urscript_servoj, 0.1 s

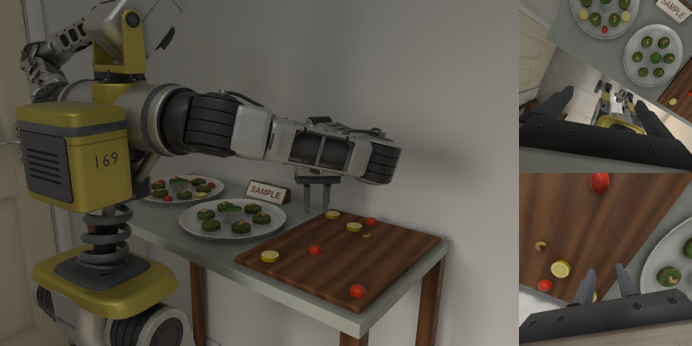R joints 70 43 -75 97 -104 92 14, 464 -201 71, 0 0 -100, -60 80 0, 36. L joints 125 64 -70 140 -47 108 -83, 218 218 332, 14 3 -99, 20 -98 0, 110. Torso joints 453. Base. Camera -491 -678 462, 79 54 -27, 56 -83 0
servoj([1.2160, 0.7592, -1.3067, 1.6847, -1.8222, 1.6080, 0.2439]) # right
rq_move(172) # right
servoj([2.1852, 1.1165, -1.2141, 2.4504, -0.8121, 1.8920, -1.4504]) # left
rq_move(0) # left
set_torso([0.453])
set_base([0.000, 0.000, 0.0000])

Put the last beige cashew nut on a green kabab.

servoj([1.2183, 0.8568, -1.2995, 1.6382, -1.7992, 1.5836, -0.0365]) # right
